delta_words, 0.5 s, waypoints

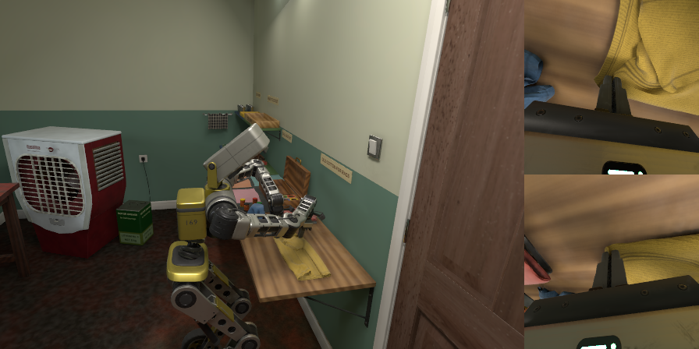R 219 801 1475, -13 97 18, 20 21 -96, 3. L 99 799 1460, 6 99 11, 20 10 -97, 3. Base. Camera 1570, 1 31 95, 100 -3 0

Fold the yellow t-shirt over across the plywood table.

R left 6 down 1 away 29 tipaway 8 tipleft 2 close 3 L left 7 up 1 away 29 tipaway 3 tipleft 1 open 2 B500500500
